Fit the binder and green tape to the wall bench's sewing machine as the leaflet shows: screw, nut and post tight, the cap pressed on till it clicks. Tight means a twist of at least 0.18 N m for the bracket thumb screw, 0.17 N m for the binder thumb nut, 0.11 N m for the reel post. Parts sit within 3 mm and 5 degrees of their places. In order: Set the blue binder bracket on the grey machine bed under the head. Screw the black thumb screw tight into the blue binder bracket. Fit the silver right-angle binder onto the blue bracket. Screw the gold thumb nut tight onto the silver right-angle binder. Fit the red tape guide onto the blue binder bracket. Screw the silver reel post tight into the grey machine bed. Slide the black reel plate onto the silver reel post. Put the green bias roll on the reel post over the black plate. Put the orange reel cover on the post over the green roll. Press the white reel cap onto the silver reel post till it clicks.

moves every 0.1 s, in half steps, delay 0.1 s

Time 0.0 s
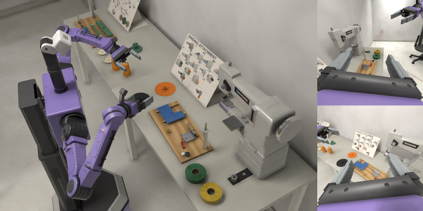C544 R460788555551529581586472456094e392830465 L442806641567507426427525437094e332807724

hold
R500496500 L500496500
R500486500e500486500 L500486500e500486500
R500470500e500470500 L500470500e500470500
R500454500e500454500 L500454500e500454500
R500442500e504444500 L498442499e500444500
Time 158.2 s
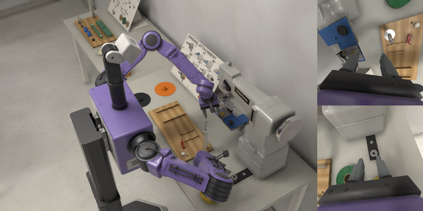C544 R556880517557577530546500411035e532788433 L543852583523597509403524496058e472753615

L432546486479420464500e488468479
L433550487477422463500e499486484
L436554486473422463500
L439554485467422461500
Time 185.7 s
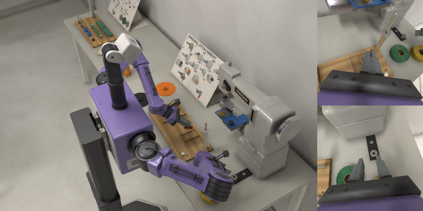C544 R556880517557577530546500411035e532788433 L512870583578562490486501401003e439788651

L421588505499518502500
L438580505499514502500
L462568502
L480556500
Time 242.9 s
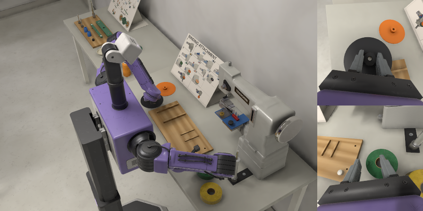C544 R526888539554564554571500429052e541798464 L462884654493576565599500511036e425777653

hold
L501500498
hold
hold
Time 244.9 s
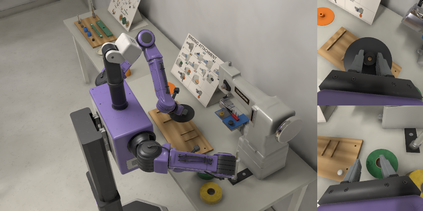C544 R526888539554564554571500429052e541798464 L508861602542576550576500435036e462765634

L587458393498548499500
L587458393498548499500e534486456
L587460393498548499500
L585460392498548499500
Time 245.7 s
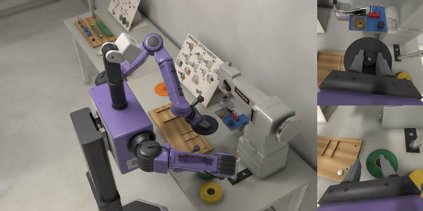C544 R526888539554564554571500429052e541798464 L536848565561577520531500405036e474762619

L583464393499550497500
L583468393498548499500
L581470392498548499500
L580472394498548499500
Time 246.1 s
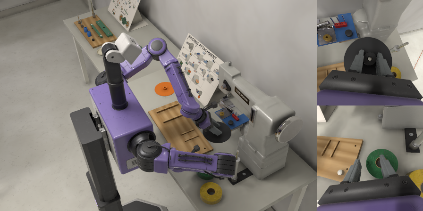C544 R526888539554564554571500429052e541798464 L550842547564577502504500400036e479764613

L578478397499548497500
L574484402498544499500
L564496415498538499500
L552506429498532499500
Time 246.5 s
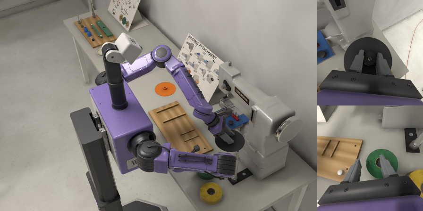C544 R526888539554564554571500429052e541798464 L562839529562577485477500403036e484769603

L536520455499522497500
L522528477
L510526493
hold
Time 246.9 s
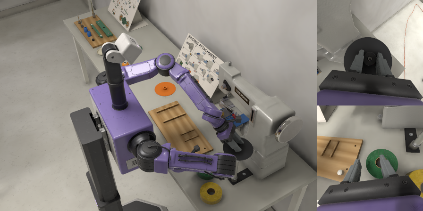C544 R527888539554564554571500429052e541798464 L569841519559577475462499407036e487775596

L501504503500500500500
hold
hold
hold
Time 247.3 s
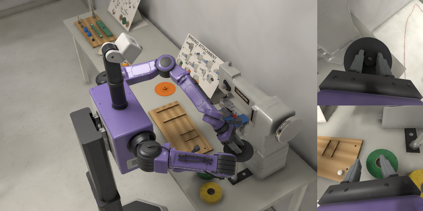C544 R526888539554564554571500429052e541798464 L570843519559576475462499408036e488777596

L499500502
L497500501501500498500
L496502500
L496506498
L498508499
L498512499
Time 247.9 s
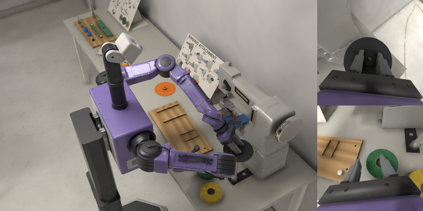C544 R526888539554564554571500429052e541798464 L569843519560576475462500407036e487777596

L499514502
L501516503
L501514503
hold
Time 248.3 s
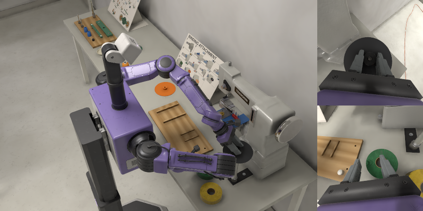C544 R526888539554564554571500429052e541798464 L569845518560576475462500408036e488778596

hold
hold
L501518503
L501536503
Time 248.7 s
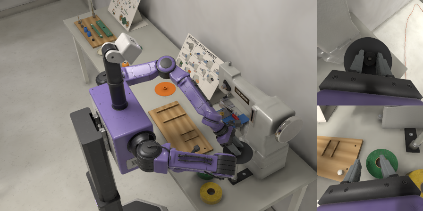C544 R526888539554564554571500429052e541798464 L569846518560576475462500408036e488778596

L500552504
L500556504
L500554504
L500546504
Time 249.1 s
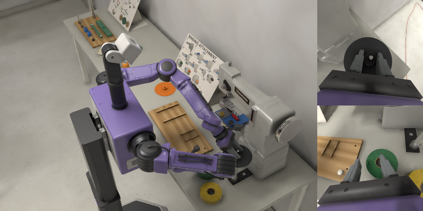C544 R526888539554564554571500429052e541798464 L569854518560576475462499408036e488782595

L500530504
hold
hold
L500502504
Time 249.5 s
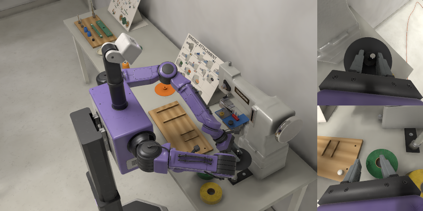C544 R526888539554564554571500429052e541798464 L569859518560576475462499408036e489786594

hold
hold
L499500502500500500500
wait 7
L499500502500500500519
hold
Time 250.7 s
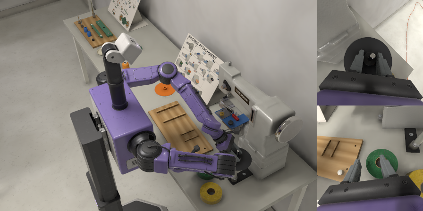C544 R526888539554564554571500429052e541798464 L569859518560576475462499408040e489786594

hold
hold
hold
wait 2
R508512510498500499500
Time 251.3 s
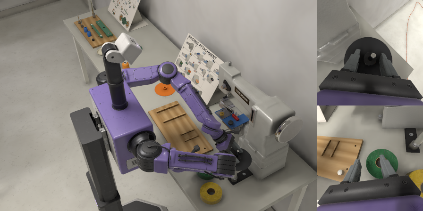C544 R526888539554564554571500429052e541798464 L569859518560576475462499408055e489786594

R516526518
R517542521
R510552516
R506550507
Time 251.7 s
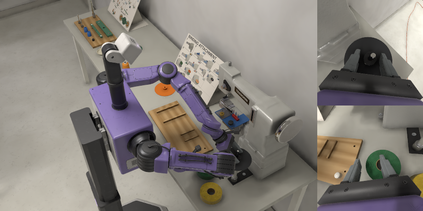C544 R529892542554564554571500429052e541800466 L569859518560576475462499408055e489786594

R501544503
R500526500
hold
R498504499
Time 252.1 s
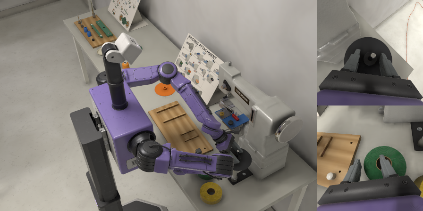C544 R529899543554564554571500429052e540805468 L569859518560576475462499408055e489786594

hold
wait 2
R500500500500500500460
R500500500500500500460
R500500500500500500460
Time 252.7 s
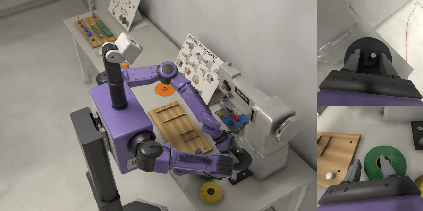C544 R529899542554565554571500429052e540805469 L569859518560576475462499408055e489786594

R500500500500500500490
R500500500500500500490
R500500500500500500490
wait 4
L500478500
L498460504
L485450513501496503500
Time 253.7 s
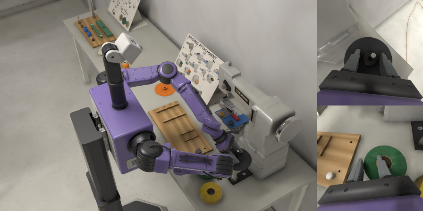C544 R529899543554565554571500429038e540805469 L569858518560576475462499408055e489786594

L466458526500492504500
L439474547500486509500
L420492569499480513500
L410508590500476515500
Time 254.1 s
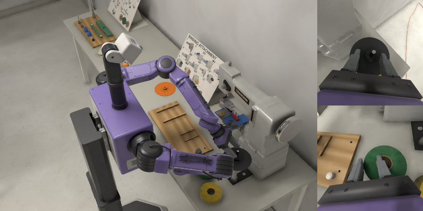C544 R529899543554565554571500429038e540805469 L565851522559577477465499406055e487779599

L412518605500472515500
L419522617500470513500
L426526622503470512500
L433528626504470511500
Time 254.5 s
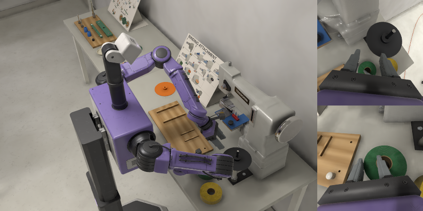C544 R529899543554565554571500429038e540805469 L550853538556581485479496402055e481774613

L434530628504470511500
L438530630502470510500
L440532631503468508500
L441532632503468508500
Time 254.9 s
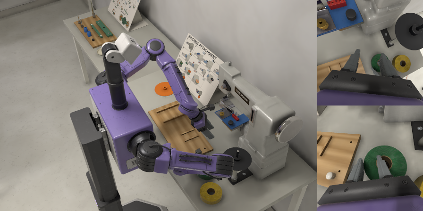C544 R529899543554565554571500429038e540805469 L540857559553584495496497400055e472772626

L440534629504468506500
L440532629504470506500
L440534629505470504500
L442532630505468504500
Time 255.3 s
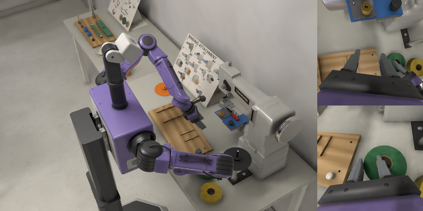C544 R529899543554565554571500429038e540805469 L530862581550586506514498401055e461773637

L442534630505468503500
L442532630504468502500
L442534630504470500500
L443532628504470500500
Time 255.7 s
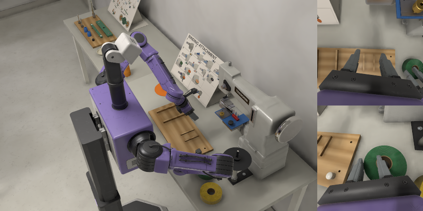C544 R529899543554565554571500429038e540805469 L521868602547587516532501405055e448775646

L443532628507470499500
L445532629507470499500
L445532629506470496500
L445532629506470496500
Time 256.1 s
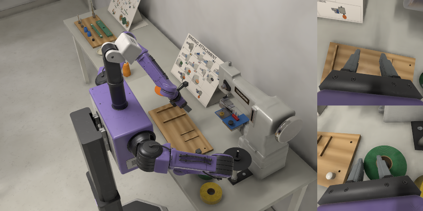C544 R529899543554565554571500429038e540805469 L511873624544586526547503412055e433778652

L445532629506470496500
L445532629507470494500
L445532629507470494500
L445530629508470493500
